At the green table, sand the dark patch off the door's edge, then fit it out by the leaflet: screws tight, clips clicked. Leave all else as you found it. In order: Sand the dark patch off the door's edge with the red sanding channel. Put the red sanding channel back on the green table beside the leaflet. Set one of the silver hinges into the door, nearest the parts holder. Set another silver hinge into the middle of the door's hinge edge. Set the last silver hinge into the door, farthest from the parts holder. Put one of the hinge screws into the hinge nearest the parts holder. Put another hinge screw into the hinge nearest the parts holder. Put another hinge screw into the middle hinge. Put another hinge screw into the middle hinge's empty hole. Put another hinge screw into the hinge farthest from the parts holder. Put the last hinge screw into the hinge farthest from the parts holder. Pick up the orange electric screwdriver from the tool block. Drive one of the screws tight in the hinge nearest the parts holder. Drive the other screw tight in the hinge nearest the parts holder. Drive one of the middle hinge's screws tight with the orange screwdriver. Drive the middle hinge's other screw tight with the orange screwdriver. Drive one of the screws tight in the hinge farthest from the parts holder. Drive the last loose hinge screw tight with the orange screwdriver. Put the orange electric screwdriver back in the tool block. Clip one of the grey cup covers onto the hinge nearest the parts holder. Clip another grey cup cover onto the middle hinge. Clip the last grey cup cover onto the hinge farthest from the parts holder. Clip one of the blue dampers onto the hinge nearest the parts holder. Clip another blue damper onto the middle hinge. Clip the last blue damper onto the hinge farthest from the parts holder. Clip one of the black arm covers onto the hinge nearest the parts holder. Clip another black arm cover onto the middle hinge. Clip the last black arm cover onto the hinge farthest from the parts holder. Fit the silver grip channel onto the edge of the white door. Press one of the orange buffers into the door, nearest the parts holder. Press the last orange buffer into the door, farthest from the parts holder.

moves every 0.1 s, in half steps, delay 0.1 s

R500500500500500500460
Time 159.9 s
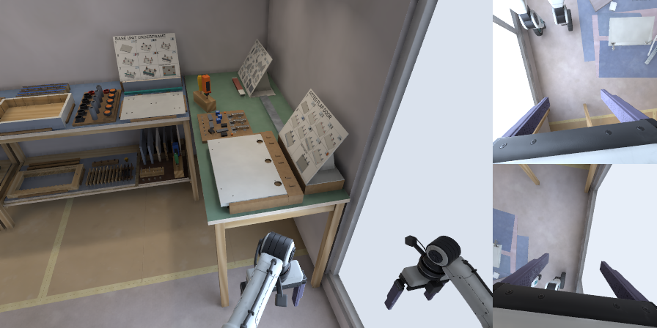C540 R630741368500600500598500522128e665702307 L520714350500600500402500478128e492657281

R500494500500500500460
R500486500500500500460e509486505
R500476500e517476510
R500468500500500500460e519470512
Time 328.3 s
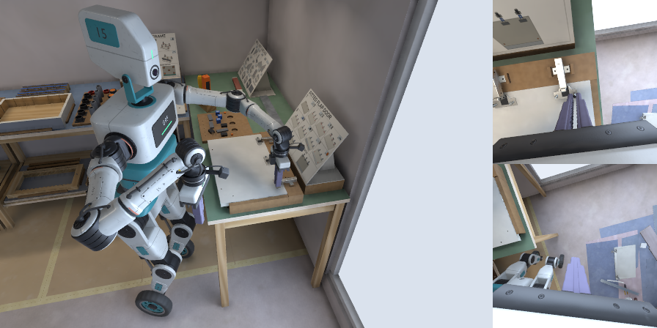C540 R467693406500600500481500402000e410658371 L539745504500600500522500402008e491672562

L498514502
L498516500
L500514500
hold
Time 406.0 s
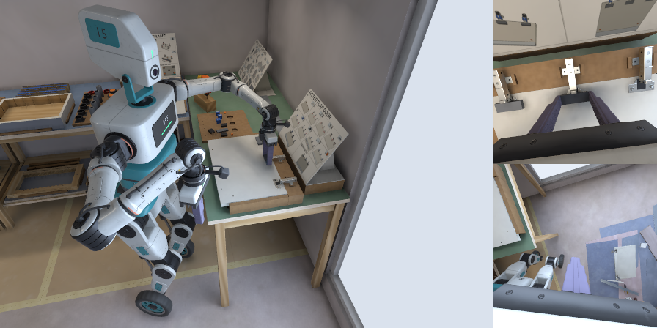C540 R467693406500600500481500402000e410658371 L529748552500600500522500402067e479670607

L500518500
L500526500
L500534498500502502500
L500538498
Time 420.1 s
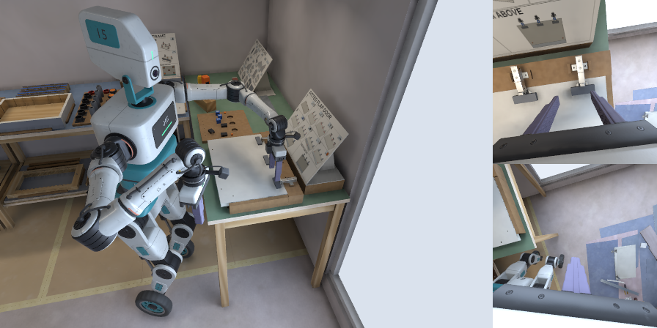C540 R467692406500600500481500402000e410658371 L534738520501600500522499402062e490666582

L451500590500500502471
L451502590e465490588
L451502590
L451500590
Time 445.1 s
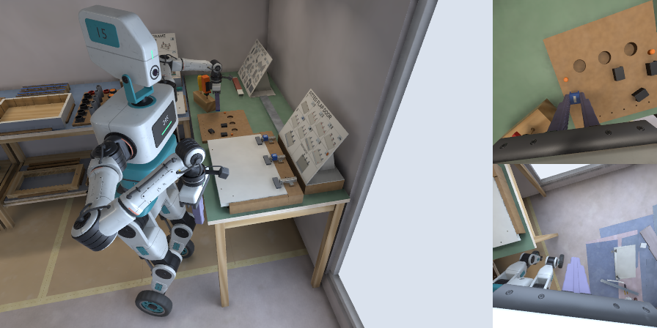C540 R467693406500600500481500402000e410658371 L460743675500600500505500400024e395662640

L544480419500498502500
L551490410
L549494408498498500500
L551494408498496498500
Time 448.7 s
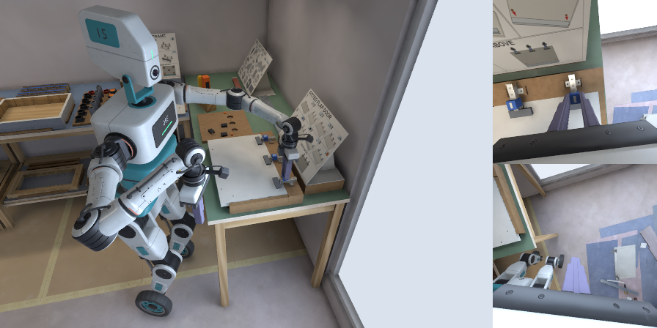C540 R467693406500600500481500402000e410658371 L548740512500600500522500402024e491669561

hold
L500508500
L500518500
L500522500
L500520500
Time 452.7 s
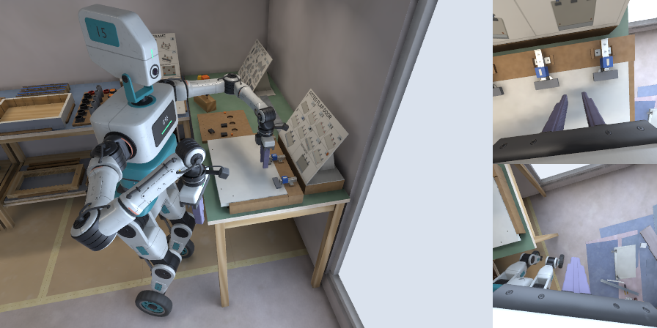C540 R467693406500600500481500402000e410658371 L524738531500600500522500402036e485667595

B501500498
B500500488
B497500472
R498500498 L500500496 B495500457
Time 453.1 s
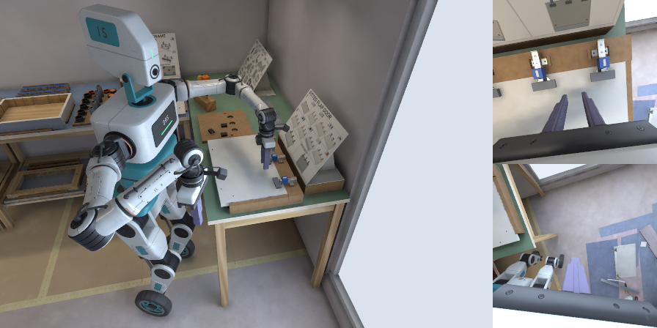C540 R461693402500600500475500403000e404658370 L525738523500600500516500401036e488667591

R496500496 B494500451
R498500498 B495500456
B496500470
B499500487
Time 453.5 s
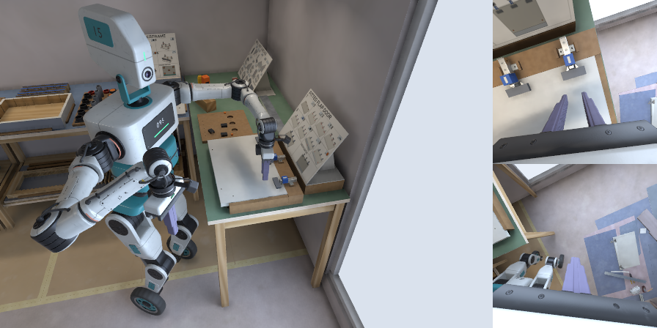C540 R446693395500600500465500406000e383658370 L524738508500600500505500400036e496667578

R502500502 L500500504
hold
hold
R500500500
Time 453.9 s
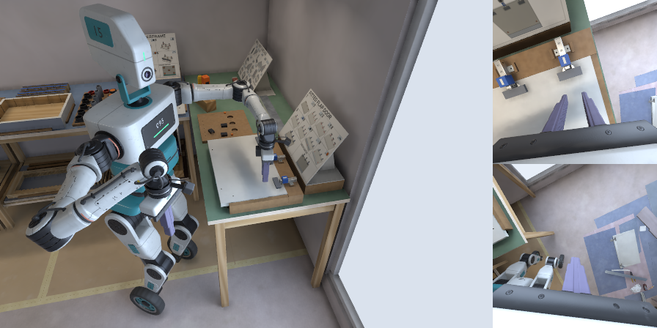C540 R446692395500600500464500407000e383658370 L524738508500600500505500400036e497667578

hold
hold
hold
L498500502500500500503
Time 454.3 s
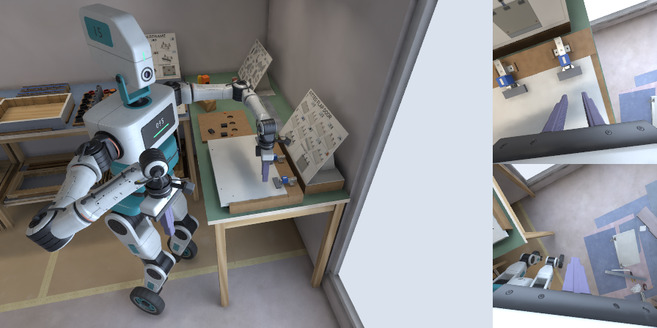C540 R446693395500600500464500407000e384658370 L524738508500600500505500400036e497667578

L492500519
L482500538500498500500
L472500559500496500500
L466500574
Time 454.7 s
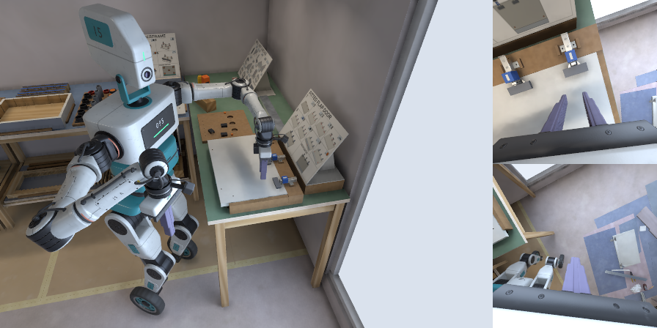C540 R446693395500600500464500407000e383658370 L520738516500600500506500400039e494667587

L463500582500496500500
L459500587500496502500
L457502591500496502500
L457502591502496502500
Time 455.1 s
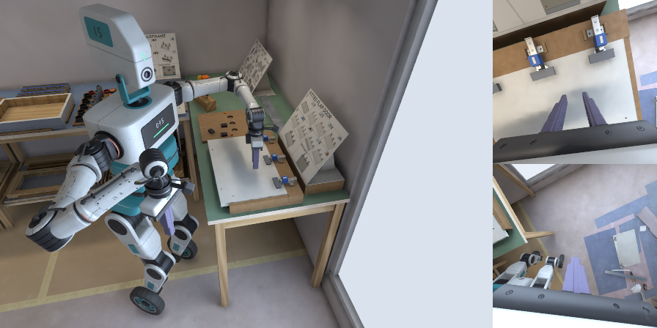C540 R446693395500600500464500407000e383658370 L512738535501600499509499400039e484667606

L457502591502496502500
L457502591500496502500
L459502591500496502500
L459502589502496500500
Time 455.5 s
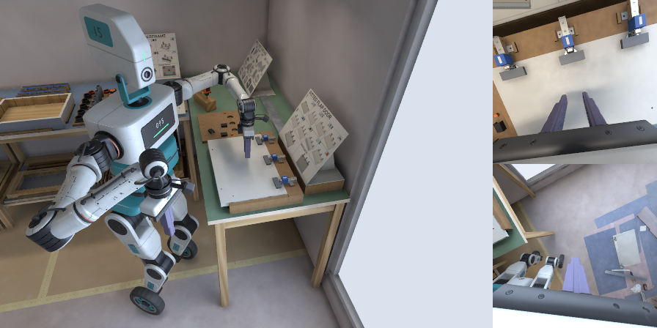C540 R446693395500600500464500407000e383658370 L502739556500600499512499401039e467665623

L457504589502496500500
L457506589500496502500
L457508591500496502500
L457508591502496502500
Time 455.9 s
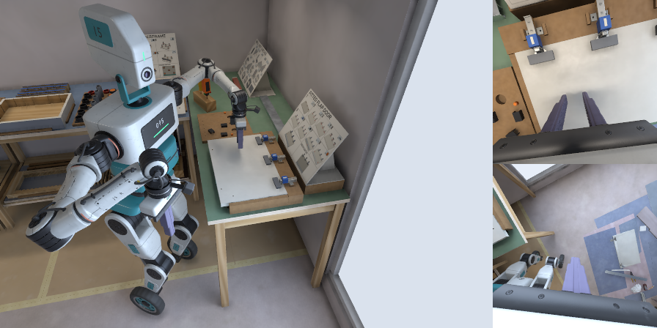C540 R446693395500600500464500407000e383658370 L493740576500600499515499401039e445662634

L459508589502496500500e398488525
L459508589500496500500e399494515
L457508589500496502500
L457510591500496502500
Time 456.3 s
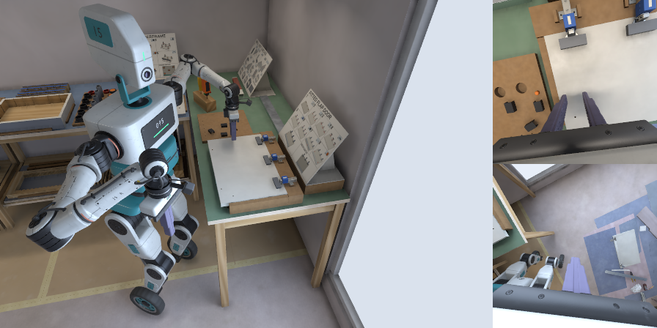C540 R446692395500600500464500407000e383658370 L483742596500600499518499402039e422660638

L457510591502496500500
L459510587502496500500e423492490
L464516576500496500500
L473522563500496500500
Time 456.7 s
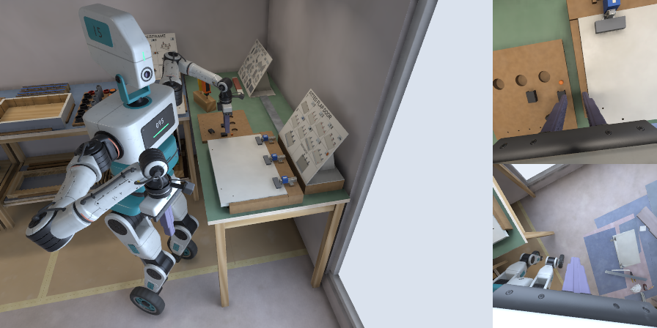C540 R446692395500600500464500407000e383658370 L475745615500600499521499402039e405657636

L482526538
L494526515
L499516506
hold
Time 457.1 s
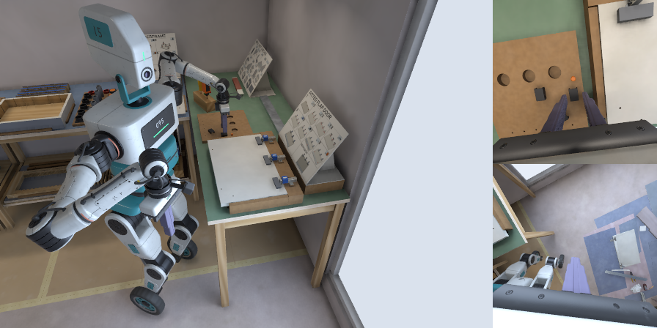C540 R446693395500600500464500407000e383658370 L472750621500600500522500402039e403657635

hold
hold
L500518500
L498538500
L498540500e512512503
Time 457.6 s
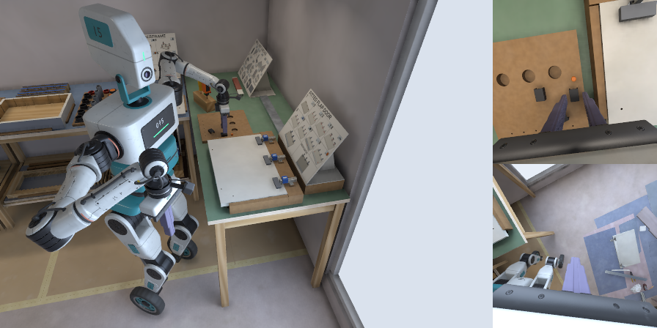C540 R446693395500600500464500407000e383658370 L472753621500600500522500402039e404657636

L498532502
L498518502
hold
hold
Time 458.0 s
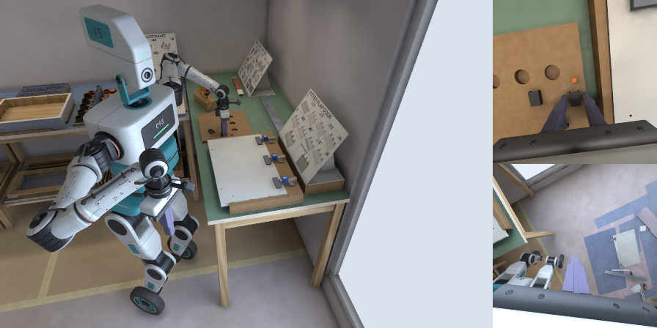C540 R446692395500600500464500407000e384658370 L472758621500600500522500402039e406658636

L500498498500502500461
hold
L500500500
hold
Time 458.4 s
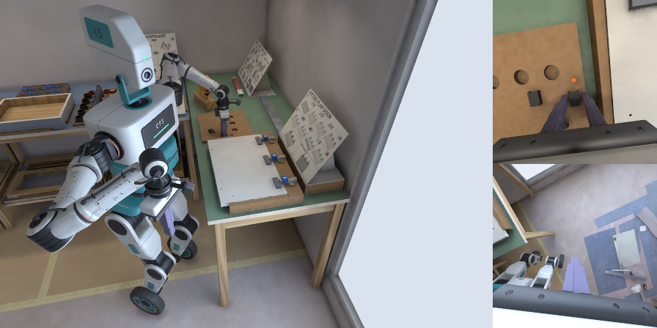C540 R446693395500600500464500407000e384658370 L472758621500600500521500402039e405658636

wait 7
L498502502
hold
hold
L500502500
L500498500
L500480500
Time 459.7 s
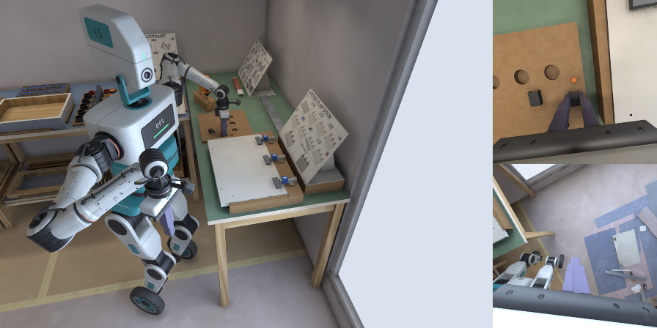C540 R446693395500600500464500407000e384658370 L472758621500600500521500402024e405658636

L502458500
L512438495
L529428489e508498501
L556444480e549510509
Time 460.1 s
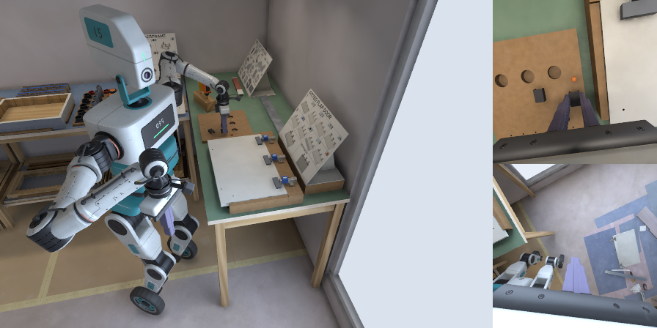C540 R446693395500600500464500407000e384658370 L473747620501600500521500402024e404656636

L583464471e580516516
L595476468e598516512
L597482466e603512503
L597486466e604514495
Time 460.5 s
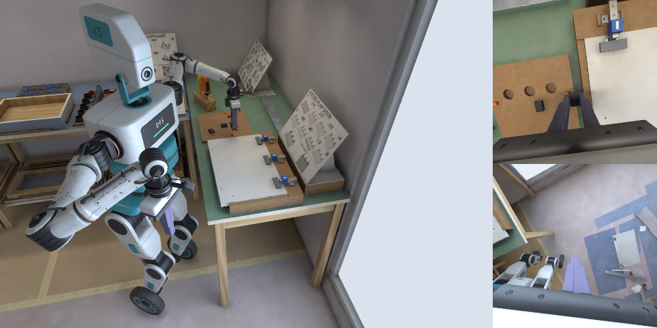C540 R446693395500600500464500407000e383658370 L491739614500600500521500402024e425660638

L597486466e601512487
L597490466e597512482
L595494466
L597494466
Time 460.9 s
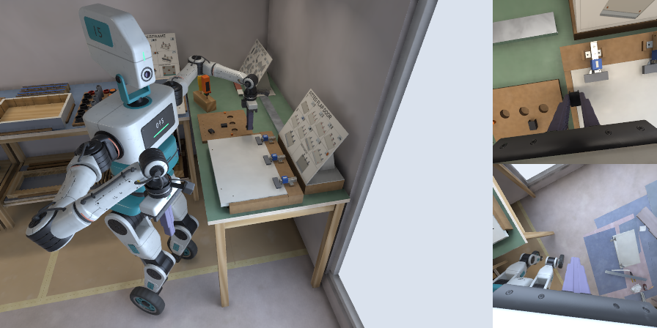C540 R446693395500600500464500407000e383658370 L513737606499600500521500402024e447663633

L595496468
L585500471
L572504474
L549514485
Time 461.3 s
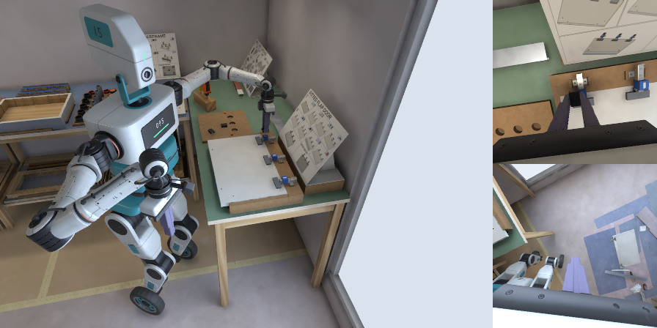C540 R446693395500600500464500407000e383658370 L533736599499600500521500402024e465665624

L523522493
L508516499
hold
hold
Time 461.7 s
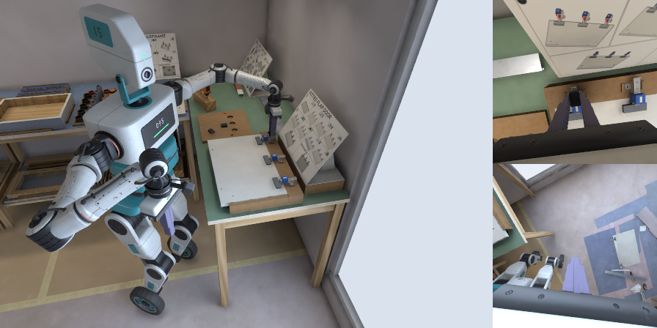C540 R446692395500600500464500407000e383658370 L538740597500600500521500402024e467666623

L500510500
L500518500
L500522500
L500522500
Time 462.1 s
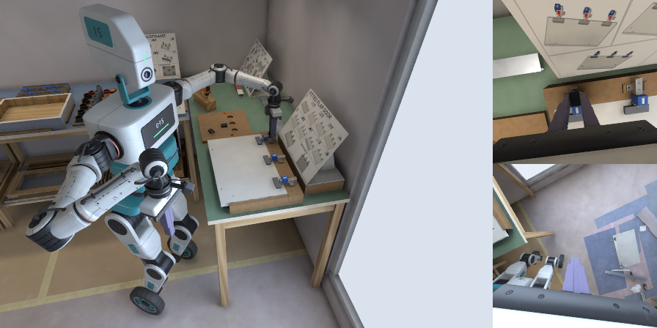C540 R446693395500600500464500407000e384658370 L538742597500600500521500402024e468667622

L500522500
L500520500
L500520500
L500524500
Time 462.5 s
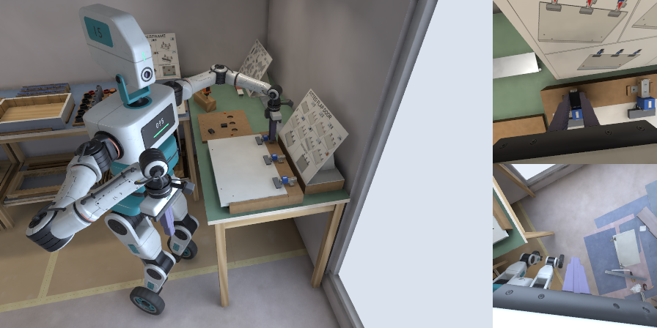C540 R446692395500600500464500407000e384658370 L538746597500600500521500402024e468667622

L500532502
L500540502
L500540502
hold
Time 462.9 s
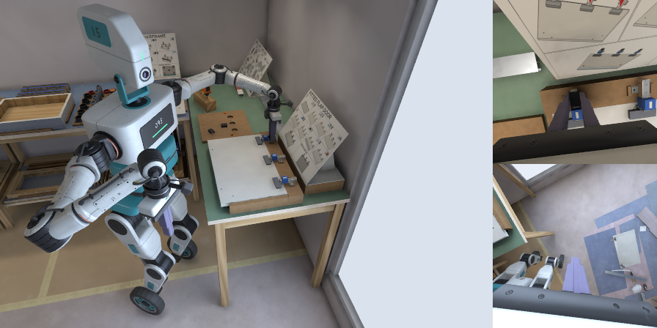C540 R445693395501600500464500407000e383658370 L538746597501600500522500402024e468668622

L500540502500500502500
hold
L500536502
L500520502
L500504502
L500502500
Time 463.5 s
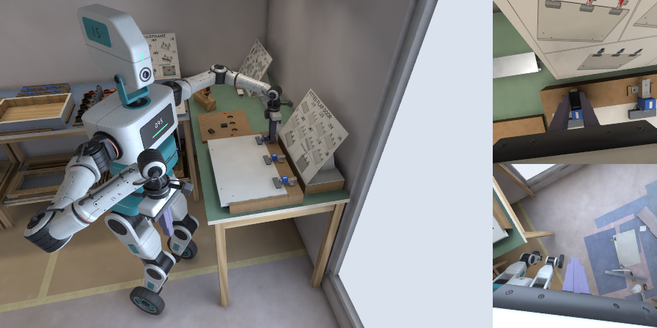C540 R446693395500600500464500407000e383658370 L538746597500600500521500402024e468668622

L500500500500500500512
hold
hold
hold
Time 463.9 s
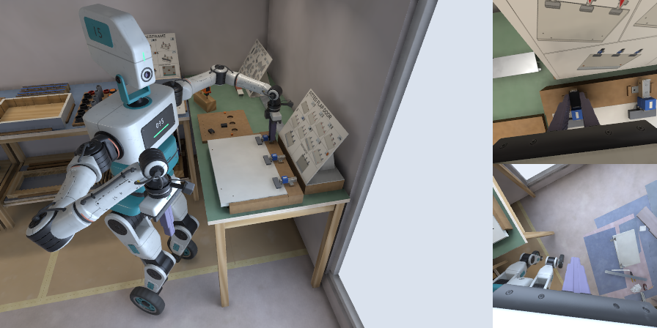C540 R446692395500600500464500407000e384658370 L538746597500600500521500402036e468668622

hold
hold
L502480500
L496462502
L471462511500510500503
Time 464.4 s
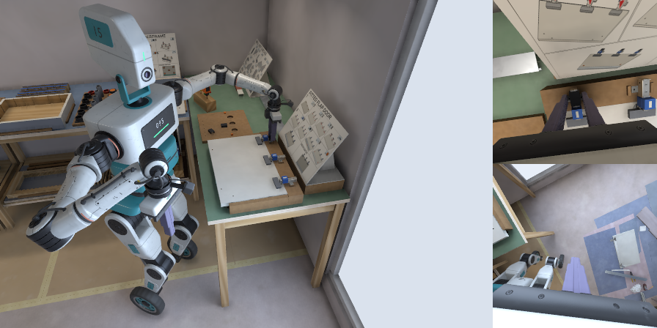C540 R446692395500600500464500407000e384658370 L538743597500600500521500402036e467667623

L444472520500522500500
L425486528500530500500
L415496531500534500500
L411500532500534502500
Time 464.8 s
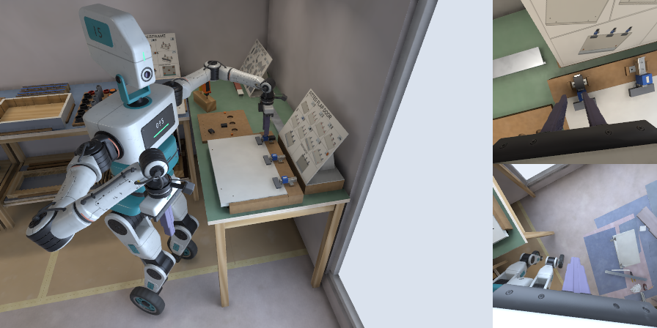C540 R446692395500600500464500407000e384658370 L525738602501600500504500400039e452663631

Re500500498 L409502532500534502500e415488529
L411504532500534502500e410492526
L411504532498534502500
L409506534498536502500
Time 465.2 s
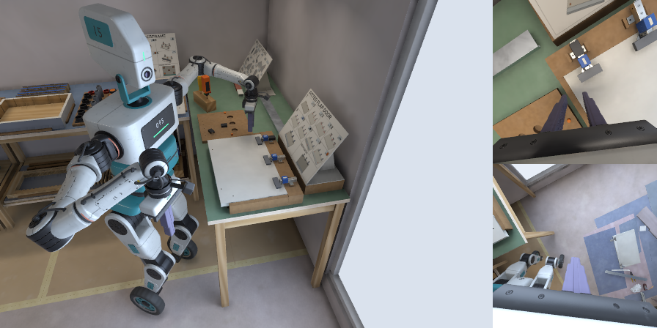C540 R446692395500600500464500407000e384658370 L505739609501600501477501403039e432661637

L411506532500536502500
L411508532500534502500e405490500
L411510532500534500500
L411512532500534502500
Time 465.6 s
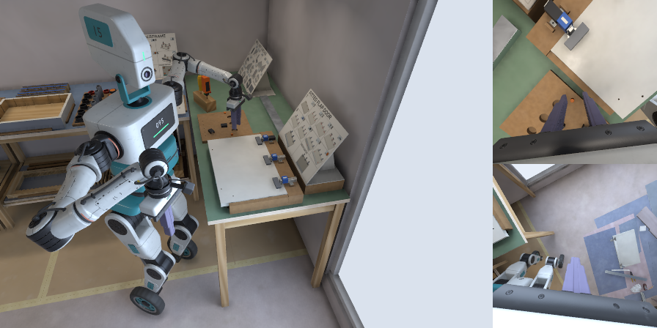C540 R446692395500600500464500407000e384658370 L485740617501600500452501412039e411657637

L411512534500534502500
L411512534500536502500e411488473
L411514532500534502500e412492467
L422518526498530500500e426492466
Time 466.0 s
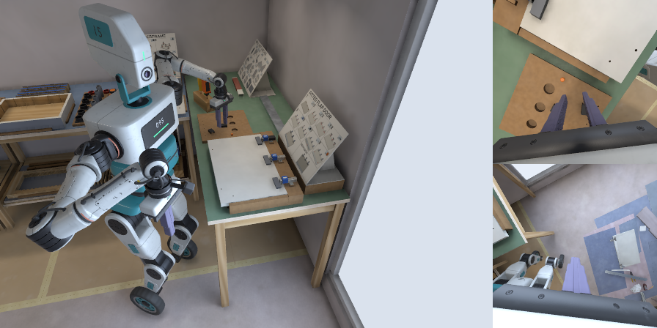C540 R446693395500600500464500407000e383658370 L462744625500600501428501431039e390654631

L438522523500526502500
L463526514500516502500e481482488
L485528508e508476501
L494518503e508484503
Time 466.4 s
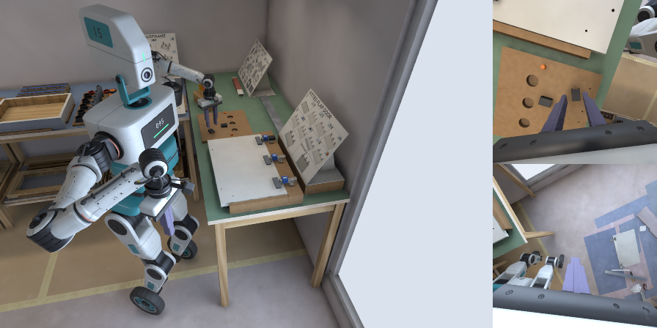C540 R446692395500600500464500407000e384658370 L453748628500600500420500440039e384651627

Le504494502
hold
hold
L500520502500504500500e513492505
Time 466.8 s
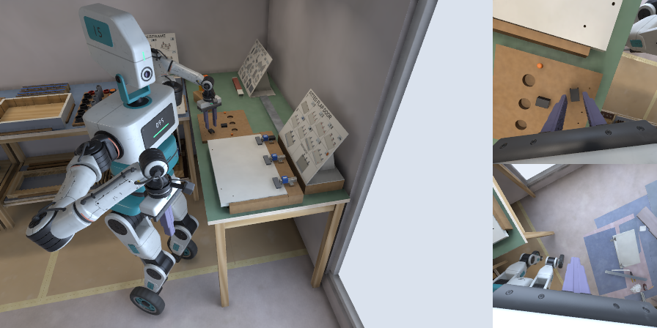C540 R446693395500600500464500407000e383658370 L453750628500600500420500440039e385650628

L498536502500506500500e531482511
L498538502500504500500e536480512
L498532502500504500500e533482511
L498518500e517490504
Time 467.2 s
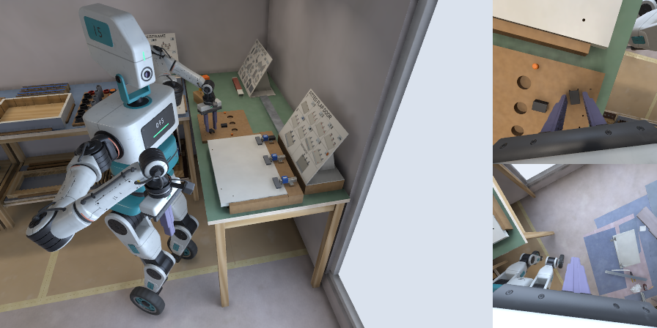C540 R446692395500600500464500407000e383658370 L452757629500600500418500443039e392646630

L500506500e506496501
hold
L500500500500500500461
hold
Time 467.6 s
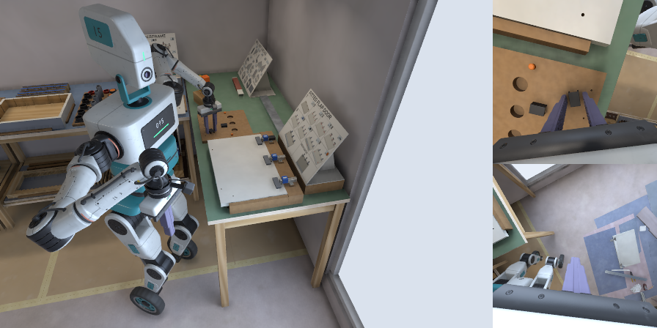C540 R446692395500600500464500407000e384658370 L452758629500600500417500444039e393645630

hold
hold
hold
hold
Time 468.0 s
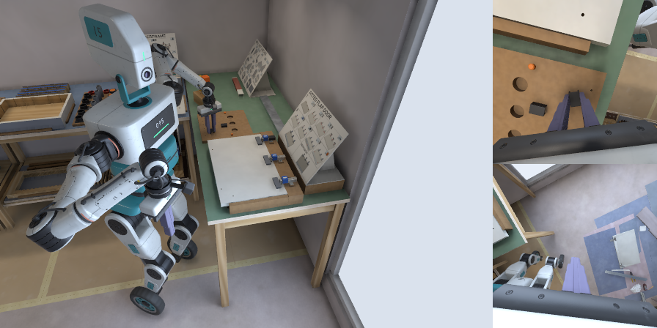C540 R446693395500600500464500407000e384658370 L452758629500600500417500444024e393645630

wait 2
L500478500
L502454498
L511436489500496500500
L528430479500490500500e493486493
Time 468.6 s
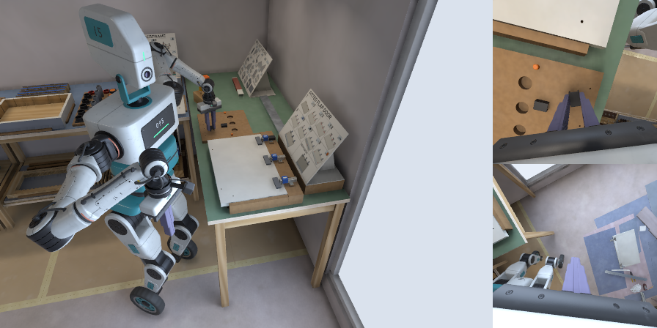C540 R446693395500600500464500407000e384658370 L453749628500600500418500443024e390641628

L552448460500480500500e527502511
L575472446500474500500e561510528
L584486439500472500500e582518534
L584490435500470500500e588524531
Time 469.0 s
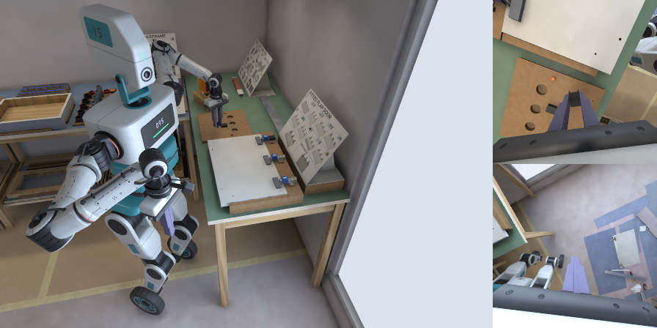C540 R446693395500600500464500407000e384658370 L468741617499600501430500429024e401643633

L584490435500470498500e595526524
L584490437500470498500e596532518
L584490439500470498500e596540512
L584490437500470498500
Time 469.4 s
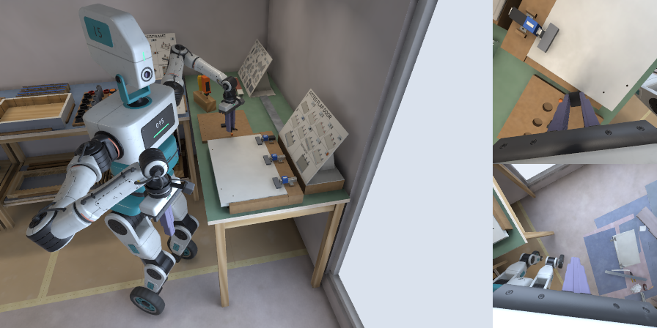C540 R446692395500600500464500407000e384658370 L489739601500600501450500413024e423651637

L584492437500470498500
L582494437500470500500
L582494437498470500500
L584496437500470498500
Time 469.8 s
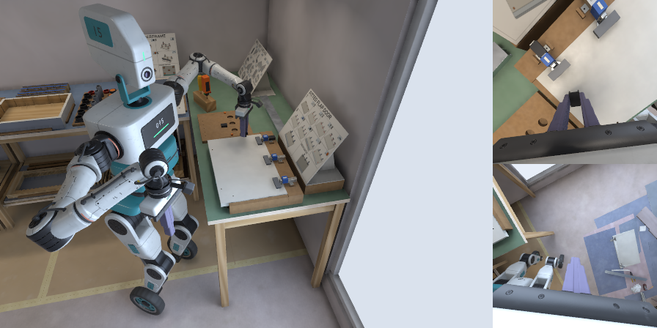C540 R446693395500600500464500407000e384658370 L505737588499600500469500405024e446660634

L584496437500470498500
L584498437500470498500
L584498437500470498500
L584498437502470498500
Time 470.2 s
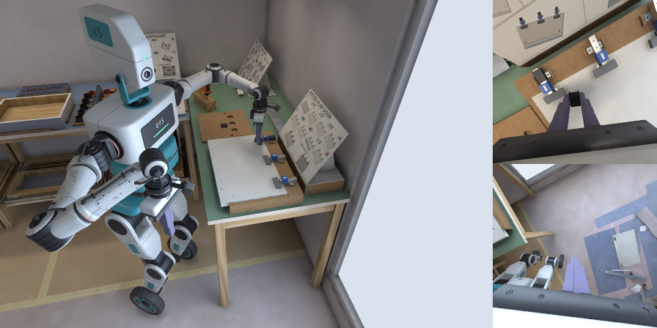C540 R446693395500600500464500407000e384658370 L524737574499600500492500400024e467670623

L584498437502470498500e579520429
L582500437500472498500e569514428
L574500444500474498500e557510432
L563504453500478498500
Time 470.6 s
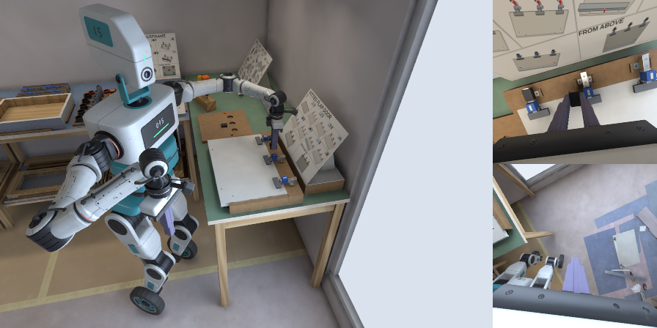C540 R446693395500600500464500407000e384658370 L541736560499600500514500401024e483674606

L543516469500486498500
L521524486500492498500
L508518497
hold
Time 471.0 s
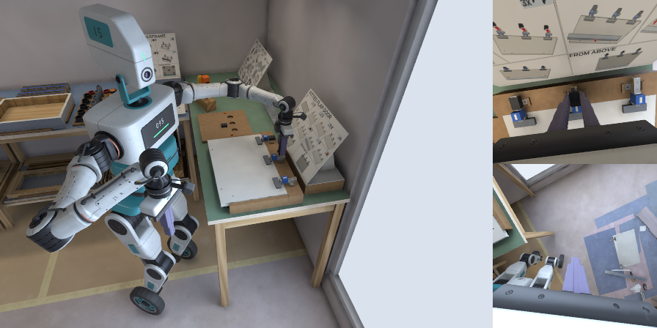C540 R446692395500600500464500407000e384658370 L547740556500600500522500402024e487675600

hold
hold
L498508500
L498518498
L498522498
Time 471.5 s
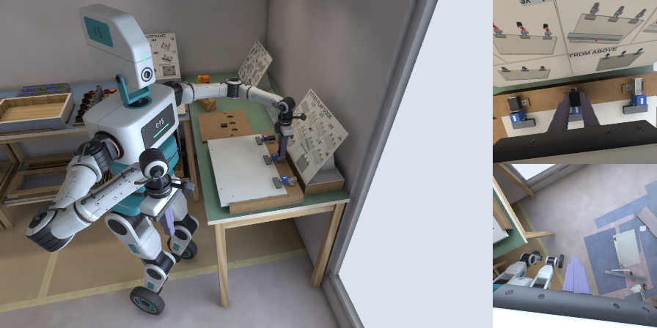C540 R446693395500600500464500407000e384658370 L547741556500600500522500402024e487676600

L500520500
L500520500
L500522500
L500522500
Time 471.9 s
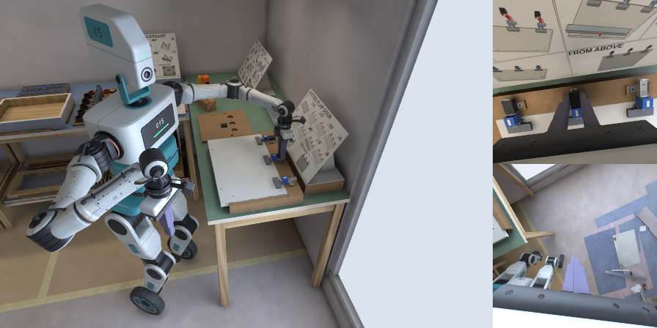C540 R446693395500600500464500407000e384658370 L547746556500600500522500402024e486678600

L500522500
L498532500
L498538500
L498540500
